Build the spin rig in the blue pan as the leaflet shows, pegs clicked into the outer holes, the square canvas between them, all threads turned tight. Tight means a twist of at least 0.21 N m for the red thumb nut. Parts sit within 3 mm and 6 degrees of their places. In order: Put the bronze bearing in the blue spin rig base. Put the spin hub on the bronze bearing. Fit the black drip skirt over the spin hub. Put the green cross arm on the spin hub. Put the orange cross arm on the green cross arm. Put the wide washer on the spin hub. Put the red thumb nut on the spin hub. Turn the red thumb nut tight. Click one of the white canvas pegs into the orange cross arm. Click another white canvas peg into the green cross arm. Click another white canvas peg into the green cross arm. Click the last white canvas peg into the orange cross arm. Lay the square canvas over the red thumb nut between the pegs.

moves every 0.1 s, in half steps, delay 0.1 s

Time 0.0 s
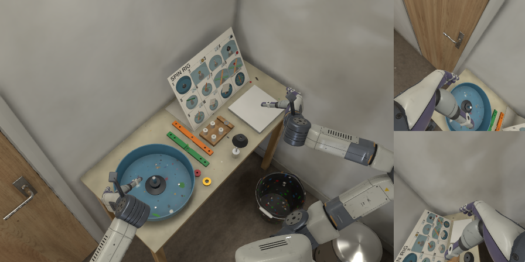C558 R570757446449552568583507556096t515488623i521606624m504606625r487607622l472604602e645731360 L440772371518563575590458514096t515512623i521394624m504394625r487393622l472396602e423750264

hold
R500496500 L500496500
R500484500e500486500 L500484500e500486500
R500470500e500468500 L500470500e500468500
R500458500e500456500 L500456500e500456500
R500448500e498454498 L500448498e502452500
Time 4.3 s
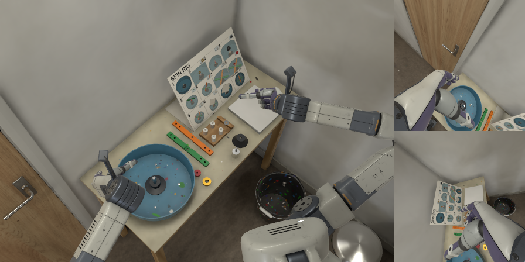C558 R542745440415539536553560560072t515488623i515605624m506544575r490540566l479539560e644710376 L440741371518563575590458514096t515512623i521394624m504394625r487393622l472396602e423719264

R389538446436484572500e487570563
R393526443429488575500e483576562
R399512446422494580500e479584559
R409500454413498582500e476592554
R425490470406504580500e474598548
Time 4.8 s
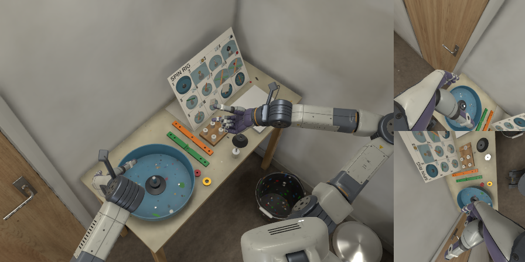C558 R512752425402490516492599512072t515488623i515605624m506544575r490540566l479539560e639728392 L440741371518563575590458514096t515512623i521394624m504394625r487393622l472396602e423719264

R439486487398510579500e471604543
R454488503387516579500e469608532
R468496518380520577500
R480512528374520576500
R492530537370520573500
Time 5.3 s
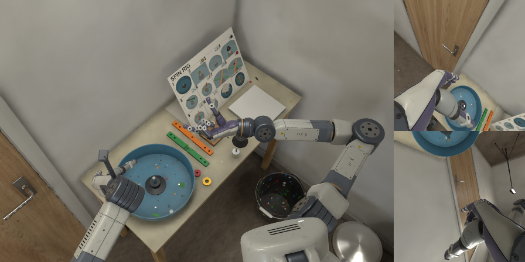C558 R499749425428459556431543442072t515488623i515605624m506544575r490540566l479539560e632754402 L440741371518563575590458514096t515512623i521394624m504394625r487393622l472396602e423719264

R502548539369522571500e465612493
R509568537369522571500e464604484
R513584527373524567500e466602477
R517600516376526564500e465598470
R518608504381528561500e467590464
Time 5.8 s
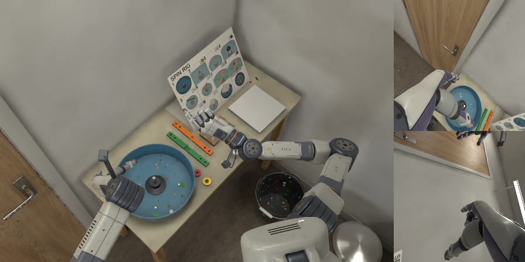C558 R501766436455516588431431477072t515488623i515605624m506544575r490540566l479539560e622783399 L440741371518563575590458514096t515512623i521394624m504394625r487393622l472396602e423719264

R518614492388532556500e465584460
R517618479396536550500e464578456
R518616465403536543500e467570454
R516608454413536535500e471562453
R515598448422534529500e471554455
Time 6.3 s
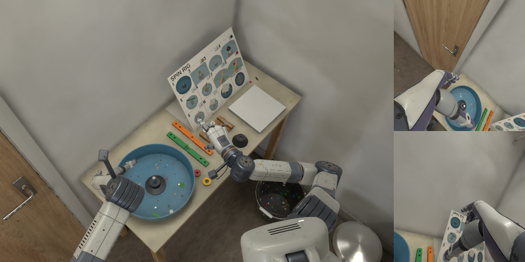C558 R505797431454570555477431568072t515488623i515605624m506544575r490540566l479539560e614804389 L440741371518563575590458514096t515512623i521394624m504394625r487393622l472396602e423719264

R513586448432532523500e474546458
R513574448439530518500e475540462
R513560450449528512500e478532467
R509546455460522508500e483524474
R508536463470518506500e486518479
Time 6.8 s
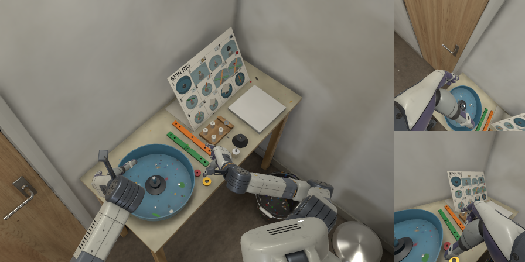C558 R509820416449583522512482598072t515488623i515605624m506544575r490540566l479539560e608816377 L440741371518563575590458514096t515512623i521394624m504394625r487393622l472396602e423719264

R506526473479512504500e491514484
R503516484485508501500e494508491
R501506494
hold
hold
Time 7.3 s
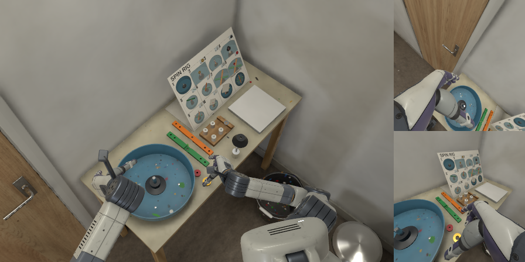C558 R510826409448584512523500597072t515488623i515605624m506544575r490540566l479539560e606819374 L440741371518563575590458514096t515512623i521394624m504394625r487393622l472396602e423719264

hold
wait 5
R502512500500496500500t500505502i500490502
R502526500500494500500t500512502i500483502
R504548501500490500500t500511501i500484501
R504564503500486500500t500512500i500489500
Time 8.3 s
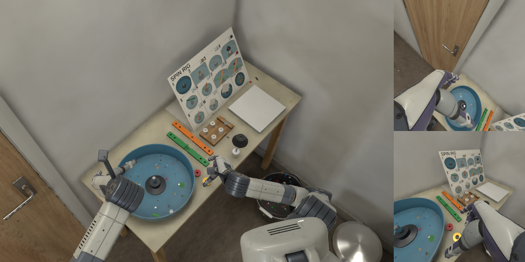C558 R510828409448584511520500598062t515493624i515596626m506544575r490540566l479539560e608818373 L440741371518563575590458514096t515512623i521394624m504394625r487393622l472396602e423719264

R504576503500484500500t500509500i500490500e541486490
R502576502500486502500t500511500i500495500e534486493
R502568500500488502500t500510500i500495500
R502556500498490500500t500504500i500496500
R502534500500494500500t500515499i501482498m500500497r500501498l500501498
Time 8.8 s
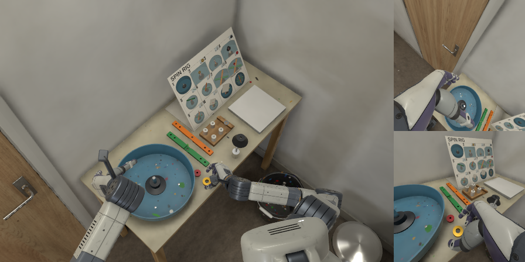C558 R511847409446584504508500600038t515510625i515582626m506544575r490540566l479539560e617815370 L440741371518563575590458514096t515512623i521394624m504394625r487393622l472396602e423719264

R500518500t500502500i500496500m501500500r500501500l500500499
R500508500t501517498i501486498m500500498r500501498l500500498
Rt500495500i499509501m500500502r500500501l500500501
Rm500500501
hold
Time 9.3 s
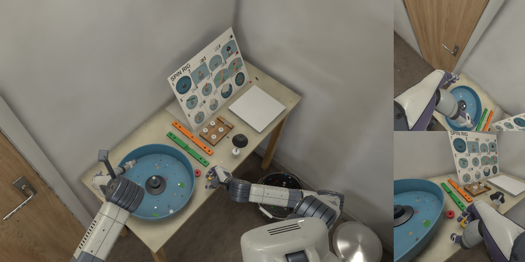C558 R511852409446584503505500600018t516523624i516569625m506544573r490541565l478539558e618815369 L440741371518563575590458514096t515512623i521394624m504394625r487393622l472396602e423719264

hold
R507488508500488500500t500499500
R515480515500476500500
R526484524500470500500
R529496527500468500500
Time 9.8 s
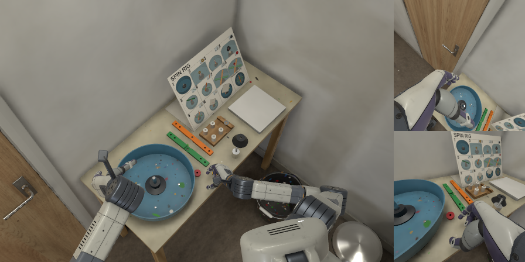C558 R512850411446584499497500600033t515514624i515579626m506544574r490540566l478539559e622811373 L439741371518563575590458514096t515512623i521394624m504394625r487393622l472396602e423719264

R527504528500468500500
R522512523500470500500
R516514513500480500500
R507512506500490500500
R502506500
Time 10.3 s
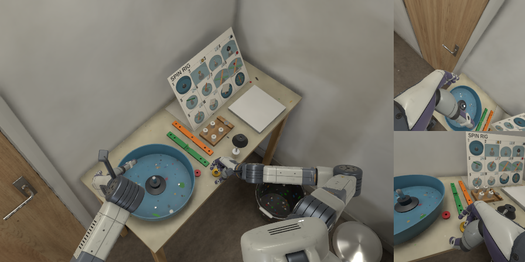C558 R519851416449584485472500596033t515514624i515579626m506544574r490540566l478539559e631795384 L440741371518563575590458514096t515512623i521394624m504394625r487393622l472396602e423719264

hold
hold
R506506520498486500500
R512512539498474500500
R513520546500476500500
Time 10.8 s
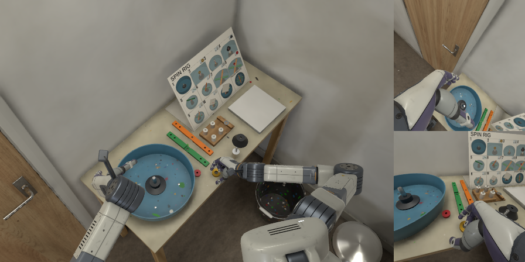C558 R519852417450584482467501594033t515514624i515579626m506544574r490540566l478539559e631792386 L440741371518563575590458514096t515512623i521394624m504394625r487393622l472396602e423719264

R510532533500482500500t500505500i500495500
R507538518
R503534507t500505500i500494500
R500522498t500504500i500493500
Rt500504500i500493500
